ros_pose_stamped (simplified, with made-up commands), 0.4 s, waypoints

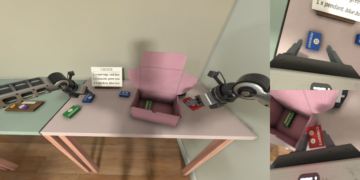R 516 -180 1043, 47 35 -81, 59 -80 0, 49. L 496 456 984, 56 11 -82, 20 -98 0, 84. Base. Head 14 36. Camera 125 21 1358, 79 20 -59, 24 -97 0
right_pose: {position: {x: 0.5163, y: -0.1799, z: 1.0427}, orientation: {x: -0.904, y: -0.298, z: -0.291, w: 0.097}}
right_gripper: {position: 0.0495}
left_pose: {position: {x: 0.4958, y: 0.4564, z: 0.9838}, orientation: {x: -0.950, y: -0.097, z: -0.297, w: 0.029}}
left_gripper: {position: 0.0838}
base: {forward: 0.0000, left: 0.0000, turn_left: 0.000}
head: {pan: 0.245, tilt: 0.628}

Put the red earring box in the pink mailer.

right_pose: {position: {x: 0.5249, y: -0.1239, z: 1.0641}, orientation: {x: -0.941, y: -0.157, z: -0.297, w: 0.050}}
right_gripper: {position: 0.0460}
left_pose: {position: {x: 0.4957, y: 0.4566, z: 0.9833}, orientation: {x: -0.950, y: -0.097, z: -0.297, w: 0.028}}
base: {forward: 0.0000, left: 0.0001, turn_left: 0.000}
